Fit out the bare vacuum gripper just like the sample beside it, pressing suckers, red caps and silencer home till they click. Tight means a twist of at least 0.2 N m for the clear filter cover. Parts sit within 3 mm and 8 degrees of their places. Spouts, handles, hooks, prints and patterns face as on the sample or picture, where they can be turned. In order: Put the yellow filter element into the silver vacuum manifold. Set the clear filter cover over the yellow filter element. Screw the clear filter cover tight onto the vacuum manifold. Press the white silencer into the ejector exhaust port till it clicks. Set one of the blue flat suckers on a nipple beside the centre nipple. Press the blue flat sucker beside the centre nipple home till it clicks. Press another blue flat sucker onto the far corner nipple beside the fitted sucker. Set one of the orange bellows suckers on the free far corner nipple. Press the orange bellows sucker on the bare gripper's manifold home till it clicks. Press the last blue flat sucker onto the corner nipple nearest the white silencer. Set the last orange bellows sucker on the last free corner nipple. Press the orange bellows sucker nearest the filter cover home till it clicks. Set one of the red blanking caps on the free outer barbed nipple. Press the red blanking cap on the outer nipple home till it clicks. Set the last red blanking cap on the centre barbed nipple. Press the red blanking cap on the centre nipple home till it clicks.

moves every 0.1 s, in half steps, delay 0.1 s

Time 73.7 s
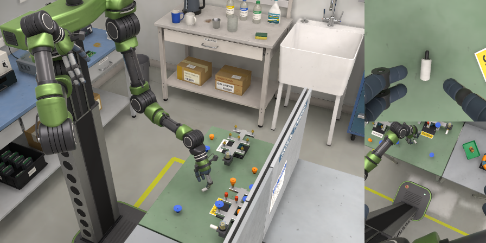C538 R410674551539592505500505400126t500425646i512574647m488574647e400691480 L517848578506600504550500413040t500529646i512472647m488472646e445778652

hold
L499512503t500495500i500505500m500504500
L502526503t500496499i500504499m500503500
L502542503500498500500t500486496i500511497m500510498
L502548503t500497499i500503499m500502500
L500546504t500490497i500508498m500508498
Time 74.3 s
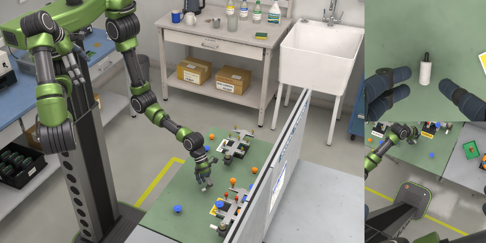C538 R409674551539592505500505400126t500425646i512574647m488574647e400691480 L517852578506600504550500413026t500521644i512478645m488478646e445778652

L500538504t500505502i500497501m500498501
L499522503499500498500
hold
Li500498501
hold
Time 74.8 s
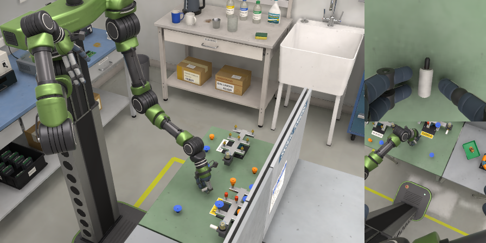C538 R409674551539592505500505400126t500425646i512574647m488574647e400691480 L518858578506600504550500414030t500524645i512477646m488477646e446778651

hold
Lt500496500i500505500m500505500
hold
Lt500495500i500505500
Lt500495500i500505500m500505500
Lt500496500i500505500m500505500
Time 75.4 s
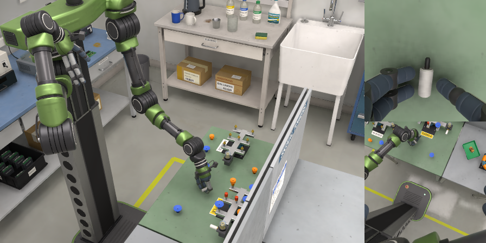C538 R410674551539592505500505400126t500425646i512574647m488574647e400691480 L517858578506600504550500414023t500521645i512481646m488481646e446778651

Lt500495500i500505500
Lt500495500i500505500m500505500
Li500505500m500505500
Lt500499500i500501500m500501500
Lt500493497i500506498m500505498
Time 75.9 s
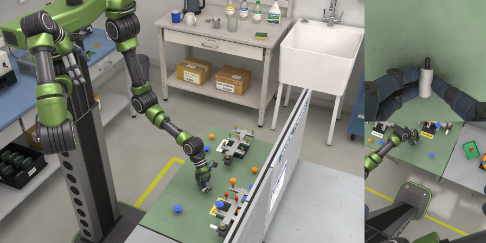C538 R409674551539592505500505400126t500425646i512574647m488574647e400691480 L517858578507600504550500414012t500515646i512487647m488486647e446778651

Lt500485493i500511495m500511495
Lt500479489i500516492m500516492
Lt500481490
Lt500481491i500516493m500516493
hold
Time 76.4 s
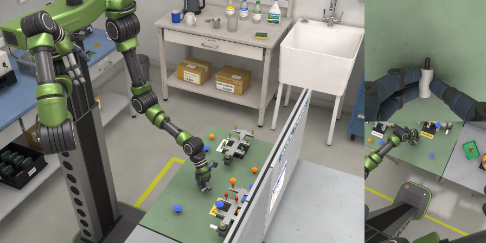C538 R410674551539592505500505400126t500425646i512574647m488574647e400691480 L518858578506600504550500414008t500513644i512488646m488487646e446778651

hold
L502480506500506500500
L504460514503512501500
L510448534504524500500
L515448554507534500500
L518458569507542500500
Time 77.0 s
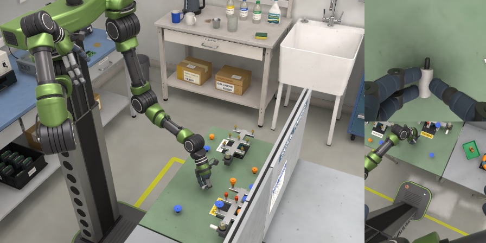C538 R409674551539592505500505400126t500425646i512574647m488574647e400691480 L518854580507600504545501411008t500513644i512488646m488487646e446778652

L523466573507546500500
L521476574507546500500
L521482572507548500500
L521488572509548499500
L520490570509548499500
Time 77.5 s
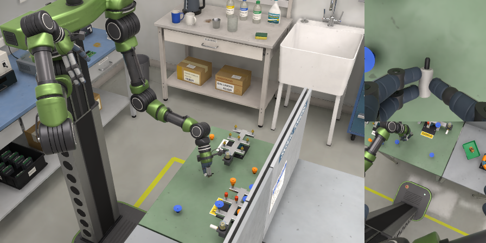C538 R409674551539592505500505400126t500425646i512574647m488574647e400692480 L523847595509599507513506401008t500513644i512488646m488487646e445779658

L520492570509546499500
L521492572510546501500
L523494573510546501500
L525496577510546501500
L527498577507544500500
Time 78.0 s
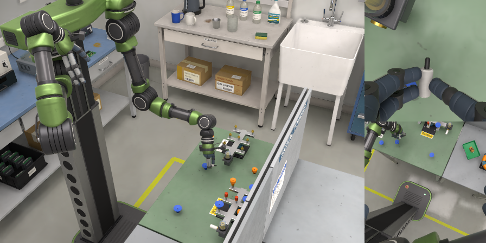C538 R409674551539592505500505400126t500425646i512574647m488574647e400692480 L527846608512599510483512402008t500513644i512488646m488487646e447779659

L529500576507542500500
L530504566507536500500
L529510553507528500500
L521508534504518500500t500483492m500517493
hold
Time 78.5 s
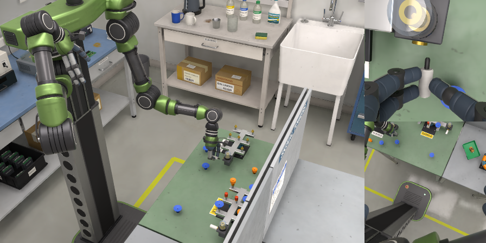C538 R410674551539592505500505400126t500425646i512574647m488574647e400692480 L533846623515598511455517412008t500513644i512488646m488487646e452778661

hold
hold
hold
L503498498t500475487i500522489m500523489
L510498494t500473485i500524488m500524488
L516500492501500502500
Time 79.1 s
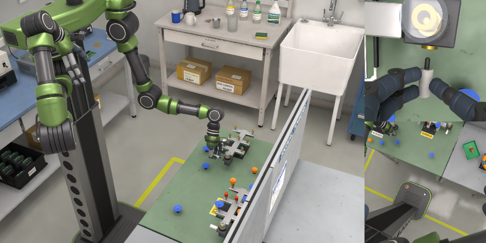C538 R409674551539592505500505400126t500425646i512574647m488574647e400691480 L534847624515598512453518413008t500513644i512488646m488488646e453777660

L518500491
L516500492
L515498493
L515498493
L513498494
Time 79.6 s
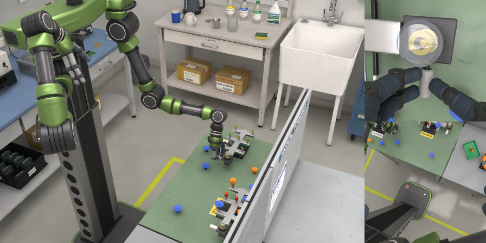C538 R410674551539592505500505400126t500425646i512574647m488574647e400691480 L538847622515598512453518414007t500512644i512488646m488488646e458776659

L513498494
L513498494
L516498492m500525487
L519498493
L521498492
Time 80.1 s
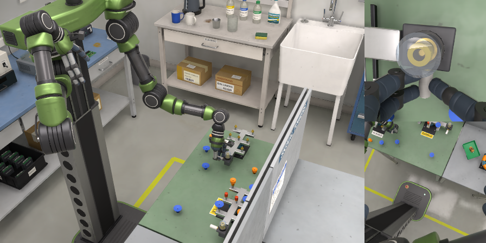C538 R409674551539592505500505400126t500425646i512574647m488574647e400692480 L539847621514598513453518414007t500512644i512488646m488488646e460775658

L522498491t500472483m500523488
L524498490498500497500
L526496488
hold
hold
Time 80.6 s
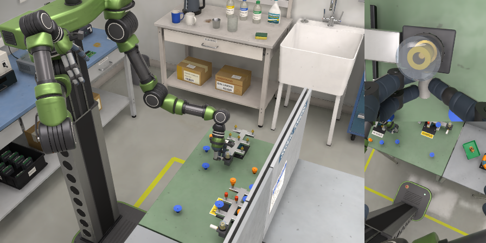C538 R408674551539592505500505400126t500425646i512574647m488574647e401692480 L539847621513598513453518413007t500512643i512488646m488487646e461775657

hold
hold
L513498494t500475487i500521490m500522490
L503498501t500477488i500520491m500520491
L498498504t500479489i500519491m500519491
L496498505t500480490i500518492m500518492
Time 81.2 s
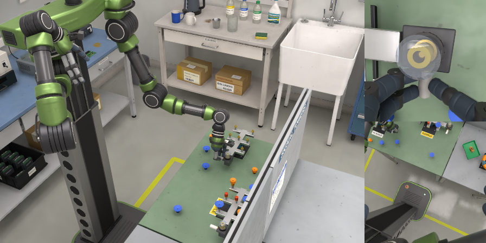C538 R409674551539592505500505400126t500425646i512574647m488574647e401692480 L539847621514598513453518413007t500512643i512488646m488487646e460775657

Li500517492
L497498502t500481491i500517493m500517493
Li500516493
Lm500516493
hold
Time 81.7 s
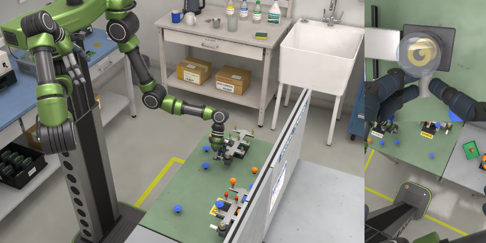C538 R410674551539592505500505400126t500425646i512574647m488574647e400692480 L539847621515598512453518413008t500512644i512488646m488487646e458776658

hold
L495498503
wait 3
L493498504t500491496i500508497m500508497
L493496504t500499500i500501500m500501500
Lt500501500i500499500m500499500
Lt500502500i500497500m500497500
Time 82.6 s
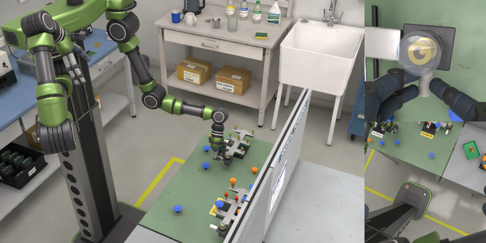C538 R410674551539592505500505400126t500425646i512574647m488574647e400691480 L539847621515598512453518413010t500513644i512487647m488486647e458776658

L493498504t500503499i500496499m500496499
L493494504t500509500i500491499m500491499
L489482505499500498500t500518501i500483500m500484500
L480472506497500495500t500518501i500483500m500483500
L464472504493500481500t500513501
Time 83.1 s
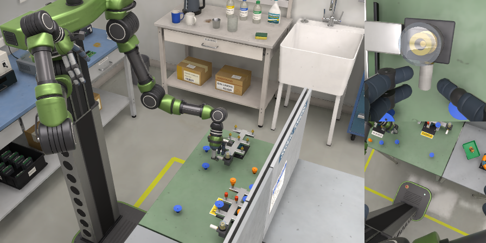C538 R410674551539592505500505400126t500425646i512574647m488574647e400691480 L537845622516598512453518413040t500529645i512472646m488472646e455777659

L452480499489502467500
L446490496485502457500i500497500
L447498495485502453500
L451502493485502453500t500501500
L455508493483502451500
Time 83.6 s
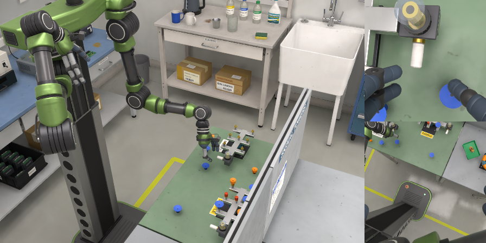C538 R409674551539592505500505400126t500425646i512574647m488574647e400691480 L529842621538592504457521412052t500535645i512466646m488465646e437781665

L457510492483502451500
L457512492483502451500
L455512493483502451500
L454514491482502452500
L457520492483502454500
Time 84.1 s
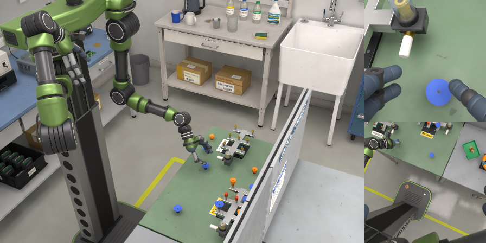C538 R410674551539592505500505400126t500425646i512574647m488574647e401692480 L520844618569572493464525410053t500535645i512466646m488465646e413779677

L462526493486502459500
L475522497491500470500
L488512500495500484500
L497504502
hold
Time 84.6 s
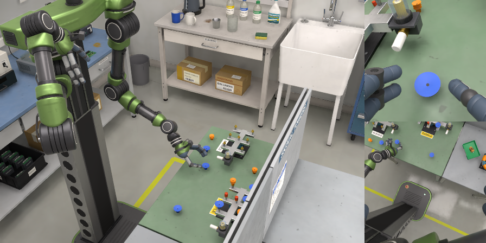C538 R409674551539592505500505400126t500425646i512574647m488574647e401692480 L515848616581557488469526409053t500535645i512466646m488465646e408778681

hold
hold
L503510501
L510524501
L516538499
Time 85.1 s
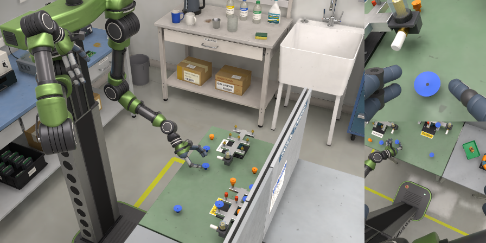C538 R409674551539592505500505400126t500425646i512574647m488574647e401692480 L515848616581557488469526409053t500535645i512466646m488465646e408778681

L519546500
L516544499
L512534500
L506520501
hold
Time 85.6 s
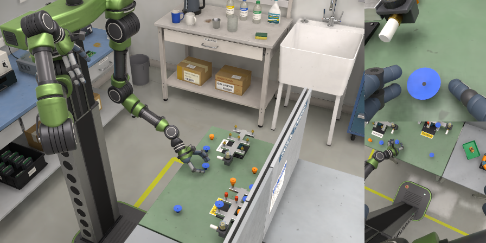C538 R410674551539592505500505400126t500425646i512574647m488574647e401692480 L519857616581557488469526409053t500535645i512466646m488465646e414780677

hold
hold
L499500503
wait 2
Lt500496500i500504500m500504500
Lt500495500m500505500
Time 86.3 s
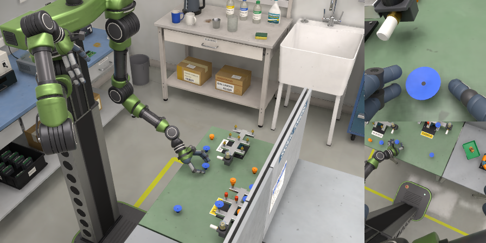C538 R409674551539592505500505400126t500425646i512574647m488574647e401692480 L519857616581557488469526409052t500535645i512466646m488466646e414780677

Li500505500
Lt500495500i500505500m500505500
Lt500495500i500504500m500504500
Li500504500m500505500
Lt500495500i500504500m500504500
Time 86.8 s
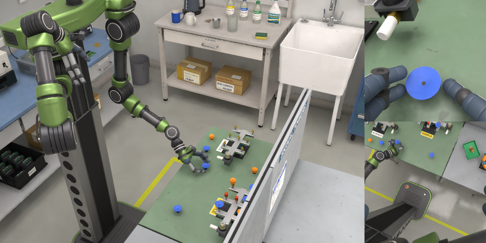C538 R409674551539592505500505400126t500425646i512574647m488574647e401692480 L519857616581557488469526409039t500528645i512472646m488472646e414780677

Lt500496500i500504500m500504500
Lt500496500i500504500m500504500
Lt500496500i500504500m500504500
Lt500496500i500504500m500504500
Lt500496500i500504500m500504500
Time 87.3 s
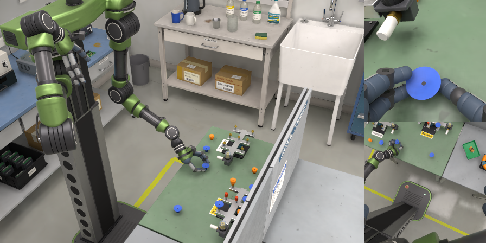C538 R409674551539592505500505400126t500425646i512574647m488574647e401692480 L519857616581557488469526409027t500522645i512478646m488478646e414780677

Lt500496500i500504500m500504500
Lt500496500i500504500m500504500
Lt500496500i500504500m500504500
Lt500501500i500499500m500504500
Lt500501500m500504500
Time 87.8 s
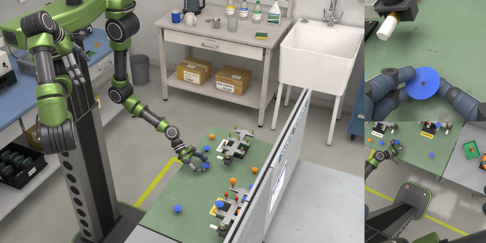C538 R409674551539592505500505400126t500425646i512574647m488574647e401692480 L519857616581557488469526409018t500517645i512481647m488483646e414780677

Lm500505500
hold
Lm500505500
Lm500505500
Lm500505500
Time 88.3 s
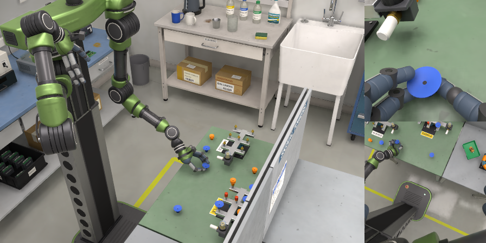C538 R409674551539592505500505400126t500425646i512574647m488574647e401692480 L519857616581557488469526409017t500519645i512480646m488489647e414780677

Lm500505500
Lm500506500
Lt500496499i500502500m500503499
Lt500494498i500504499m500504498
hold
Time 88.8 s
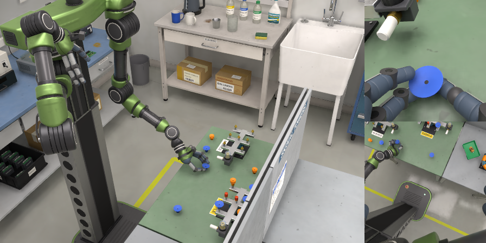C538 R409674551539592505500505400126t500425646i512574647m488574647e401692480 L519857616581557488469526409015t500518645i512481646m488491647e414780677

Lt500494498i500504499m500505497
hold
hold
L499478503t500496499
L503456505501502497500t500495499m500507498
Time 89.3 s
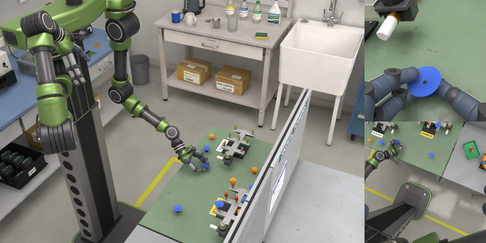C538 R409674551539592505500505400126t500425646i512574647m488574647e401692480 L519857616581557488469526409012t500517645i512484646m488491647e414780677

L513428509501504497500t500493498i500502499m500508497
L524408516501506494500i500503499
L545398526503508493500m500509496
L563398536503510493500t500493498
L585408545504510491500
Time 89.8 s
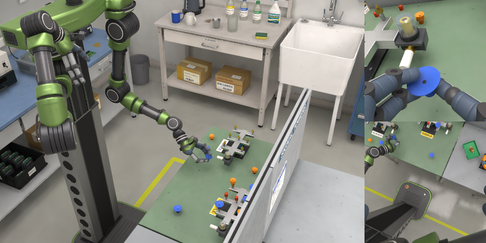C538 R409674551539592505500505400126t500425646i512574647m488574647e401692480 L525840619582555485465528410010t500516645i512486645m488491647e410779677

L600422553504510491500
L608440559505512490500
L615450562505512490500
L616462564504512491500
L619466565504510491500
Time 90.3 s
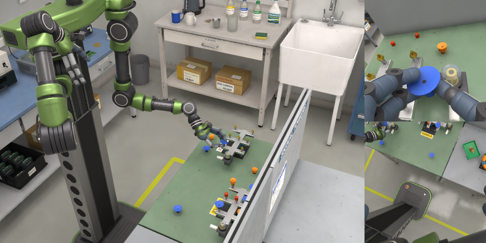C538 R410674551539592505500505400126t500425646i512574647m488574647e401692480 L547827630584550480460533415010t500516645i512487645m488491647e422781669

L619476565504510491500
L615482562504510491500
L605494557503508493500
L590504549503506493500
L567520538502504496500
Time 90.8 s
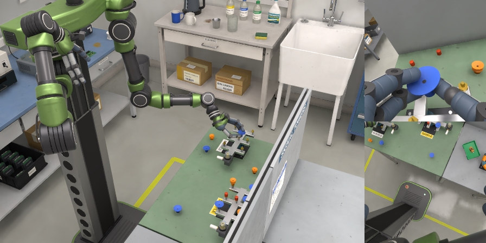C538 R410674551539592505500505400126t500425646i512574647m488574647e400692480 L568824641586545475456537418010t500516645i512487645m488491647e440780669

L545528526
L524524516502502499500
hold
hold
hold
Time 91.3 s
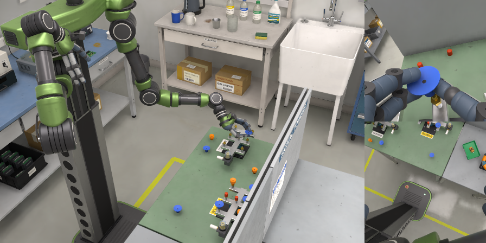C538 R410674551539592505500505400126t500425646i512574647m488574647e400691480 L576828645586544474455539419010t500516645i512487645m488491647e451778670

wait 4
L500498500
hold
Li500500501m500510496
hold
hold
L497506502498500494500t500496498i500498500m500508497
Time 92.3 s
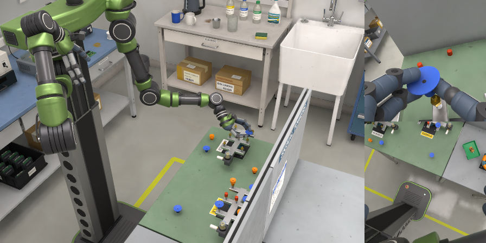C538 R410674551539592505500505400126t500425646i512574647m488574647e400692480 L576828645586544474456539419010t500516645i512486646m488491647e451778670

L494514502497500488500
L492522503497500483500i500500499m500507497
L492524503497500483500t500496499
L495522503
L497522502
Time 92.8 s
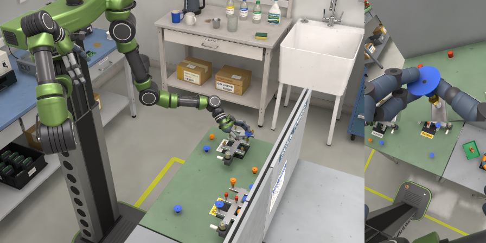C538 R410674551539592505500505400126t500425646i512574647m488574647e400692480 L575831645589537473459541419011t500516645i512486645m488491647e450779670

L498518501
L498518501
L498516501
L497518502t500495498m500508497
L497524502t500494498i500503500m500509497
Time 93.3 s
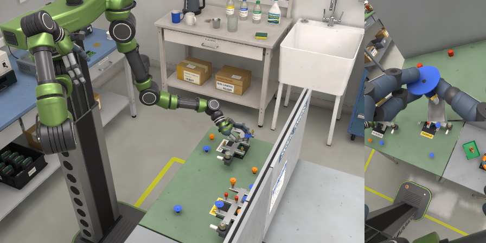C538 R409674551539592505500505400126t500425646i512574647m488574647e400692480 L575834645590534473460542419011t500516645i512485645m488491647e451778670

L497528502t500493498i500505499m500510496
L497530502t500493497i500507498m500512495
L497532502t500491497i500507498m500512496
L498534504t500490496i500508497m500513495
L498536504i500509497
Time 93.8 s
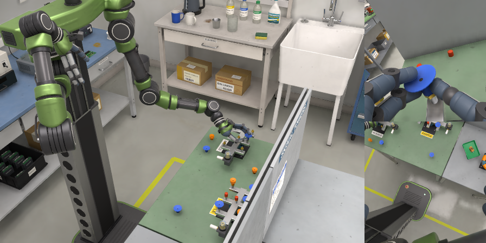C538 R408674550539592505500505400126t500425646i512574647m488574647e401692480 L575835645591533473460543419010t500513644i512483646m488490647e452778670

hold
hold
hold
L499538506t500490496i500512497m500516494
L499540506t500486494i500515495m500519492
L499544506t500486493
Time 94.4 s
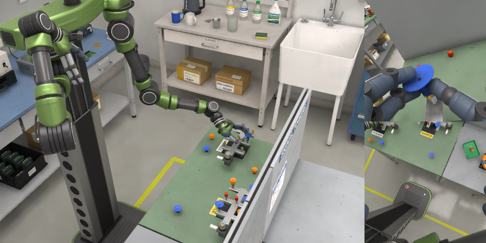C538 R408674551539592505500505400126t500425646i512574647m488574647e402692480 L575835644591532473461543419010t500512643i512481646m488489648e453778670

L499546506t500486493i500516494m500520491
hold
hold
hold
L499520506
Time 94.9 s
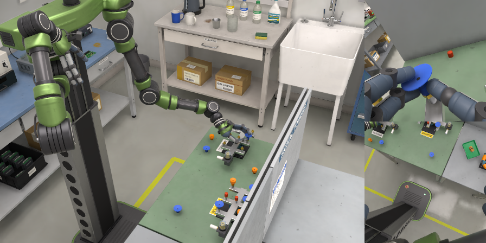C538 R407674551539592505500505400126t500425646i512574647m488574647e402691480 L575835644591531473461544419009t500510642i512480646m488488648e453778670

L499498506
L499494506
hold
hold
Li500512496m500518492
